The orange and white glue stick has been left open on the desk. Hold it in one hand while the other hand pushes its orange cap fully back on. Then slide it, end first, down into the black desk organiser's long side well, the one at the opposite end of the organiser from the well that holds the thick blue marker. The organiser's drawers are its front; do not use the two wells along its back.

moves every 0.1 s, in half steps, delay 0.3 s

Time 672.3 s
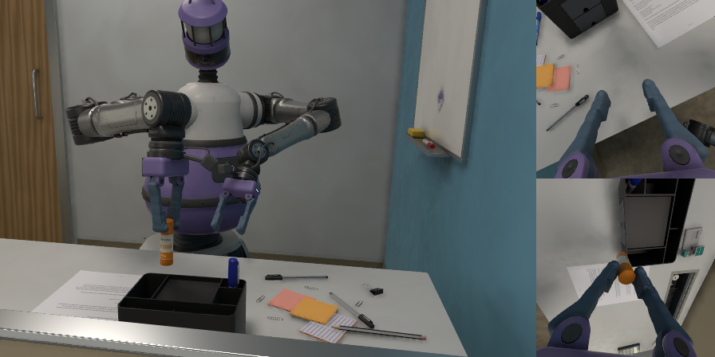C512 R454571449503599484468485406021e400529517 L478593516475574438407501537052e544529606

R492500477498484501500
R498500492
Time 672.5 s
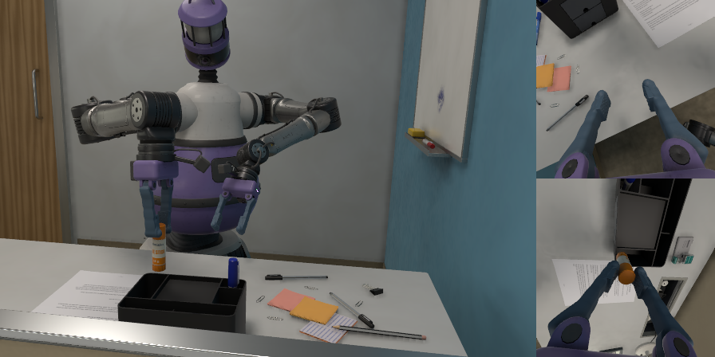C512 R452571444505599485480486403021e405528517 L478593516475574438407501537052e544529606

hold
R500500500
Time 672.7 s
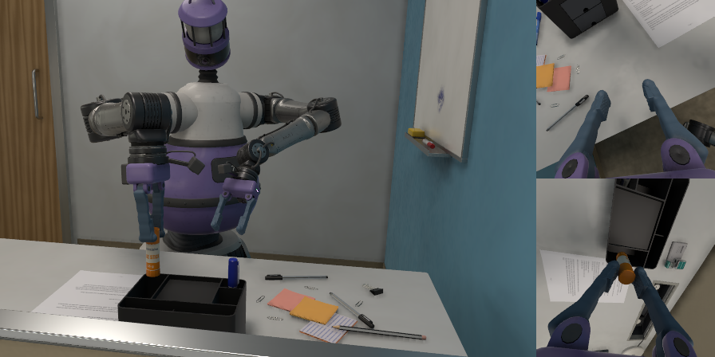C512 R450571440506599485488486402021e409527518 L478593516475574438407501537052e544529606

hold
hold
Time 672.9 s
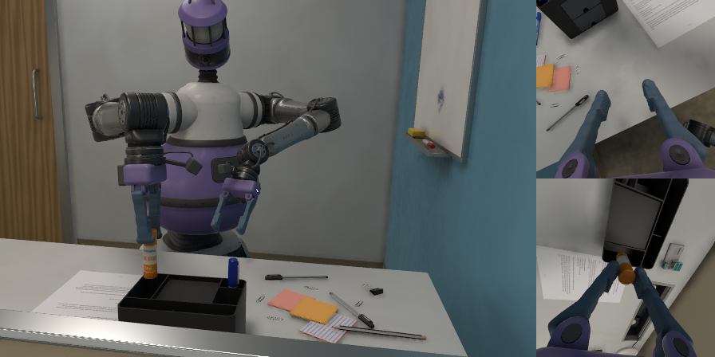C512 R450571439506599485489485402021e409527518 L478593516475574438407501537052e544529606

R500504500
R500528500501500497500
R498554501
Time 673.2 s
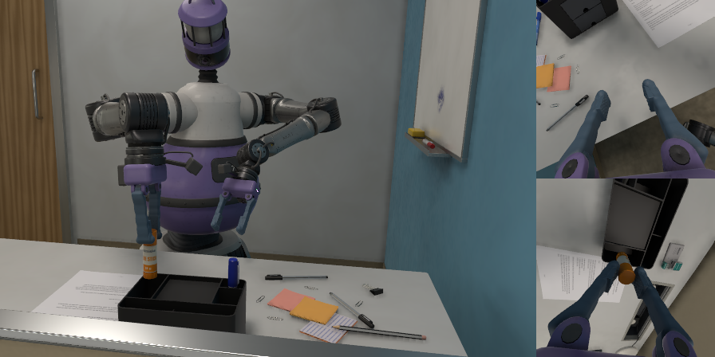C512 R450571439506599485489485402021e409527518 L478593516475574438407501537052e544529606

R497568499503500497500
R499570498
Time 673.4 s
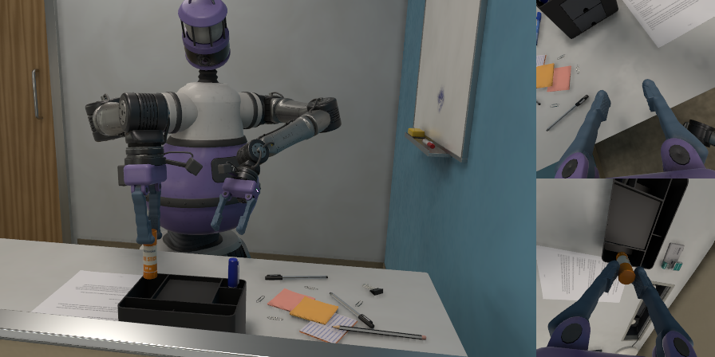C512 R450572439506599485489485402021e409529518 L478593516475574438407501537052e544529606

R502570499
R501564497
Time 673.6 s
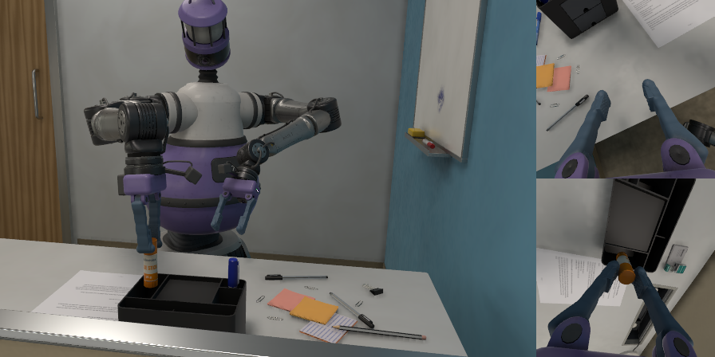C512 R450579439507599485489486402021e408532517 L478593516475574438407501537052e544529606

R499552498
R502540499
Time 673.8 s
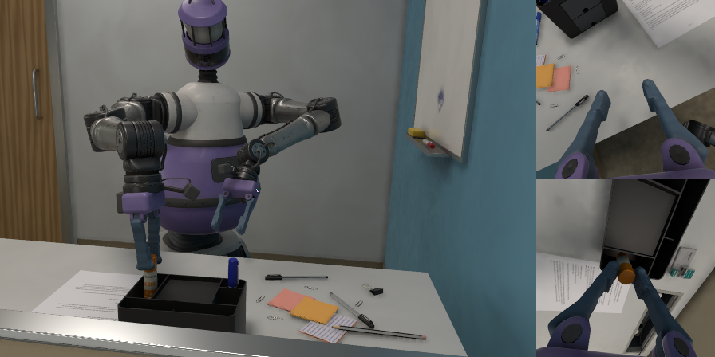C512 R450587439508599486489487401021e408536518 L478593516475574438407501537052e544529606

R502524499 L500500500
R500512500
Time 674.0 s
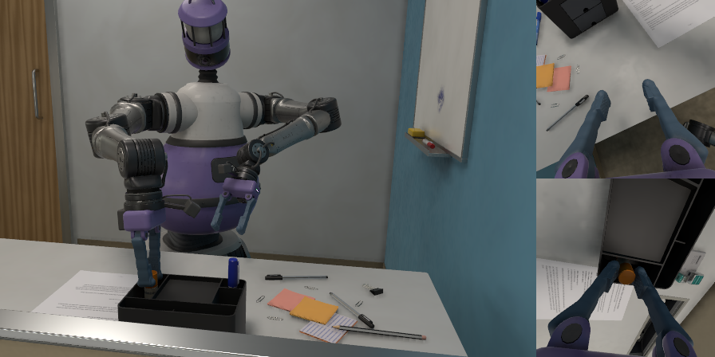C512 R450594439508599486489487401021e409539518 L478593516475574438407501537052e544529606

hold
hold
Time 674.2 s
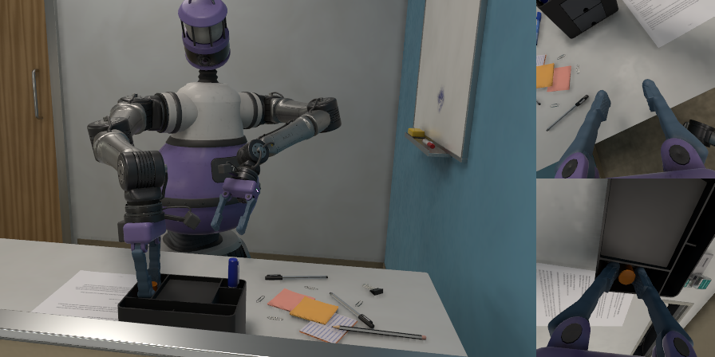C512 R450598439508599486489487401021e410540518 L478593516475574438407501537052e544529606

R500504500501500502511
hold
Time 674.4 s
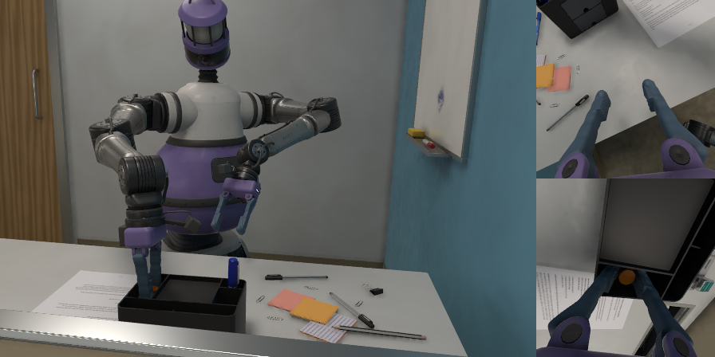C512 R450598439508599486489487402021e410540518 L478593516475574438407501537052e544529606

R498502501
hold
